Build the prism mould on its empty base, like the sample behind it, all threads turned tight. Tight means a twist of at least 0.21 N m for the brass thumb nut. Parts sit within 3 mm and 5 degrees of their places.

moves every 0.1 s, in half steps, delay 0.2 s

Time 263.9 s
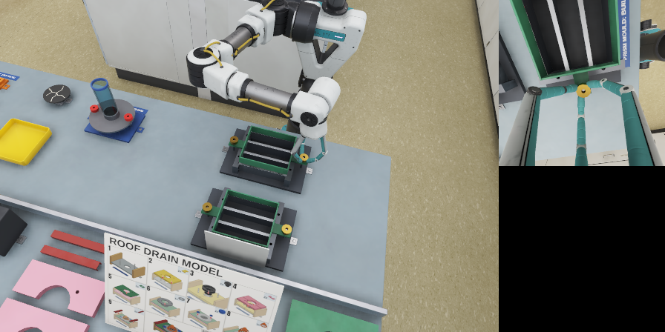C555 R555735419500600500584500553021t500484698i520506699m487506698e474670454

hold
hold
R502498508500508500500t501519493i460494484
R502498508500516500500
R502498508500522500500
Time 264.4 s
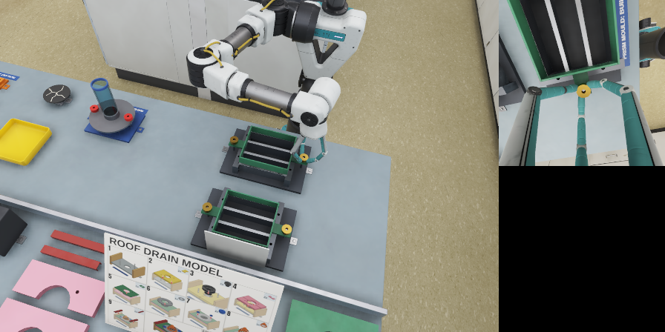C555 R555735419500600500585500552021t500485698i520506699m487507698e474670454

R503498510501522502500t501519493i459495484m526485488
R503498510501516502500t501518494i458496484
Rt501518494i458497484m525483488
Rt501518494
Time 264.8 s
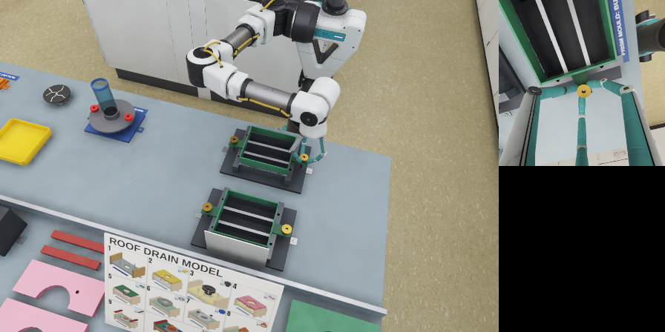C555 R555735419500600499590500543022t500485698i521506699m487508698e474670454

Rt501518494i458498484m526482487
Rt501518494
Rt501517494
Rt501517494i460498484
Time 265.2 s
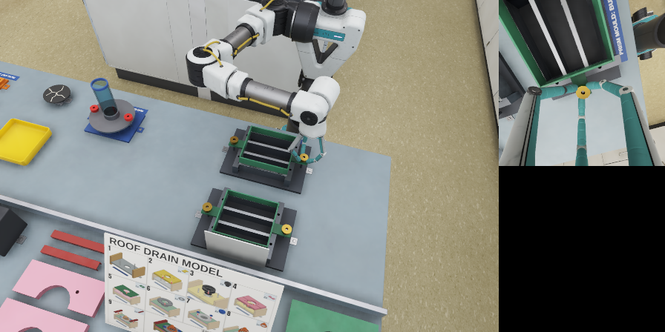C555 R555735420500600500592500540022t500485698i517506699m484509699e474670454

R507498503502502499500t501517494i460499484
R507498503502508499500t501517494m529481486
R507498503500516500500t501517494
R507498503500520500500t501516494
R507498503500522500500t502516494
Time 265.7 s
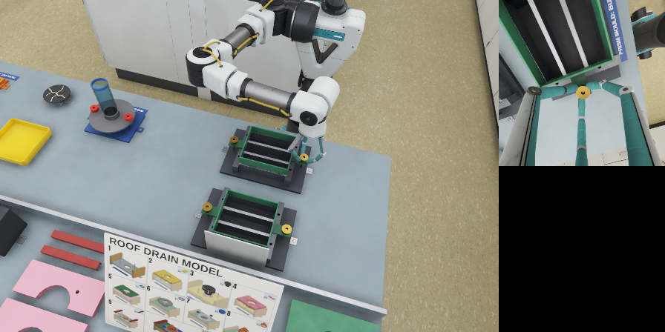C555 R555735420500600500592500539022t500485698i517506699m484509699e474670454

R507498503t502516494
Rt502516495
R507498503500504500500t502516495m528478486
Rt502516495
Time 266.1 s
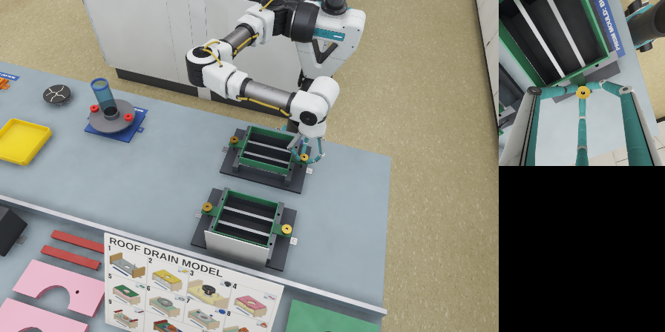C555 R555735420500600500596500528022t500485698i517506698m485510699e474670454

Rt502516495i460500485
Rt502516495
Rt502516495
Rt502516495
R507498503500508500500t502516495i460501485m528477486
R507498503500516500500t502516495
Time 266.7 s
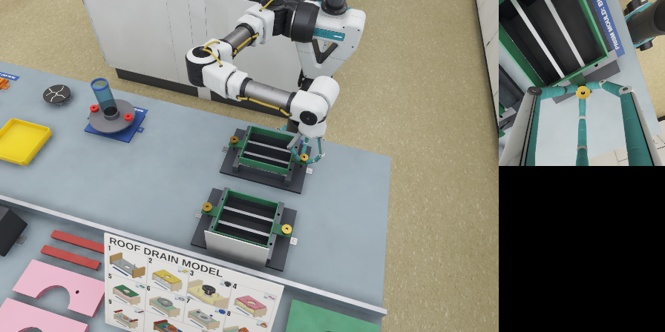C555 R555735420500600500596500527022t500485698i517505698m485510699e474670454

R507498503500522500500t502516495
R507498503501522502500t502517495
R505498501503516501500t502517494m527476485
Rt502517494m527475485
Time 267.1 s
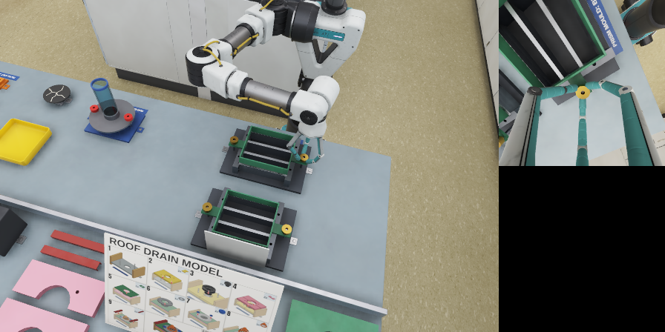C555 R555735420500600499598500518022t500485698i517505698m485511699e474669454

Rt502517494m526474485
R507498503500502500500t502517494m526473485
Rt502517494
Rt502517494
Rt502517494m526472485
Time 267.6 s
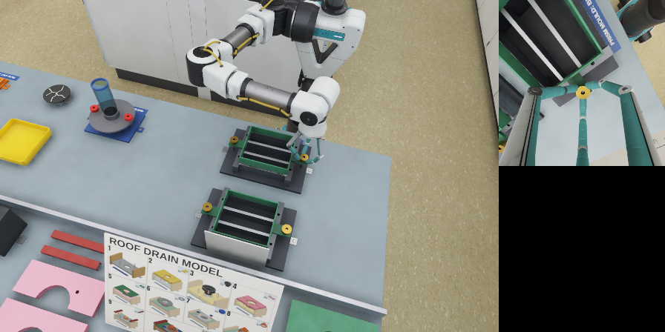C555 R555735420500600500599500514022t500485698i517504698m485512699e474669454

Rt501513496i471496490m522482490
Rt500504499i490500498m507493498
Rt500499500i500501500m499500500
Rt500499500i500502500m498501500
Rt500499500i501503500m498501500
Rt500499500i501503500m498501500
Rt500495500i503505500m496502500
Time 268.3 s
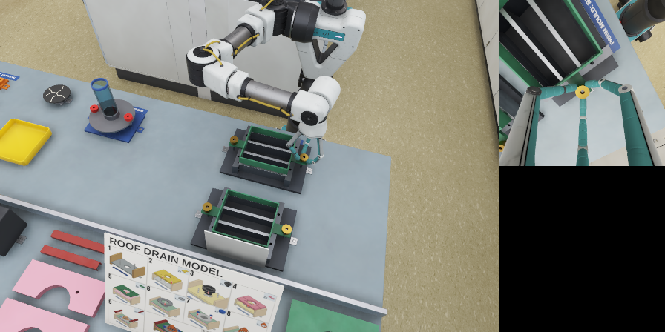C555 R555735420500600500599500513026t500482699i520503699m483513699e474669454

Rt500494500i503507500m496500500
Rt500494500i502505500
Ri500503500m498499500
Ri499502500
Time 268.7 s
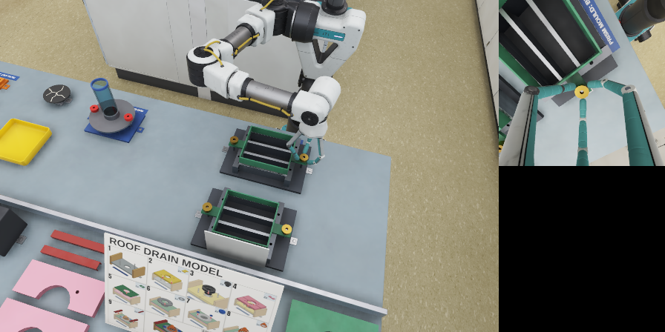C555 R555735420500600500599500513034t500477699i522509699m480514699e474669454

hold
R503498501
hold
Rt500500501i500500501
hold
R501496502
R501486502
R499470503500496500500t500501500i499499500
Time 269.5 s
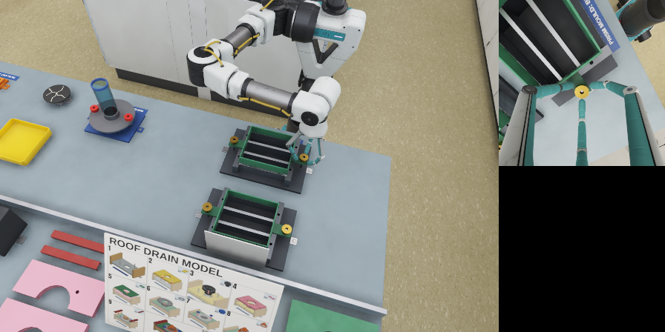C555 R555735420500600500599500513038t500474700i522513700m478513699e474669454

R488446507500482500500m501499500
R473432509500462500500t500501500
R449436517500436500500
R431452521500414500500
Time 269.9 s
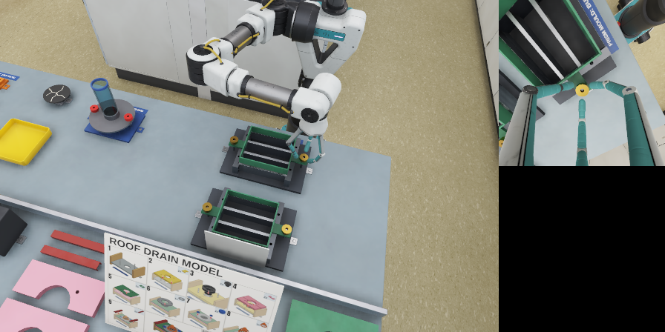C555 R555730420500600501599500516037t500475700i521512700m478513699e473667454

R418474524500400500500
R415488526500392500500e433512559
R413496527500390500500e435516563
R413498527500390500500e437516566
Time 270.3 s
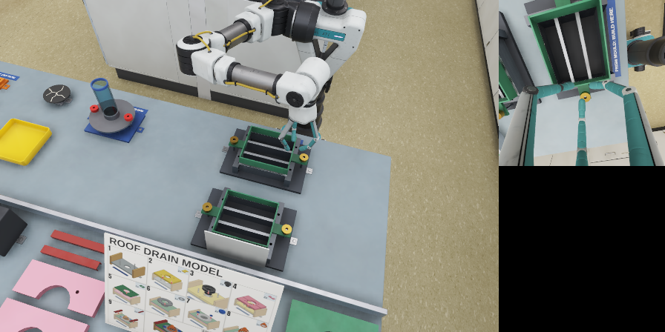C555 R543721423500600500581500559036t500475700i521512700m479512699e465665461

R415498526500390500500e439516570
R415498526499390503500
R415496526499390503500
R415498526501390502500
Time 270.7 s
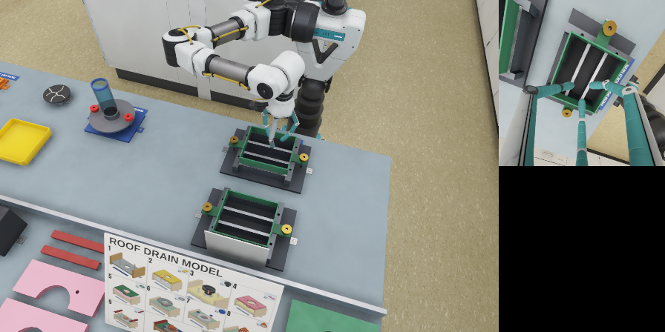C555 R527721428501600500526500596036t500475700i521512700m479512699e453668473

R415498526500390500500
R415502526500392500500
R419508525500396500500
R427516523501406502500
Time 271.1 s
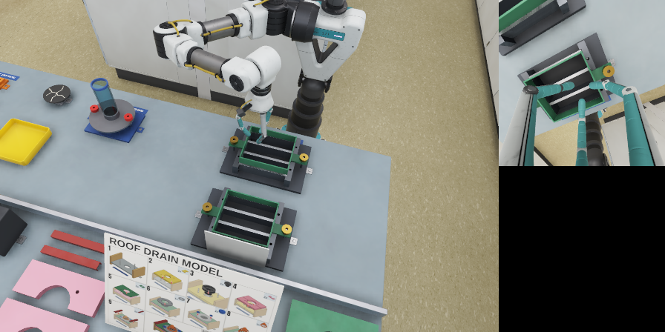C555 R512721432500600500461500592036t500475700i521512700m479512699e445671485

R445526517501428502500
R463532513498450501500
R484530508498474501500
R495520503
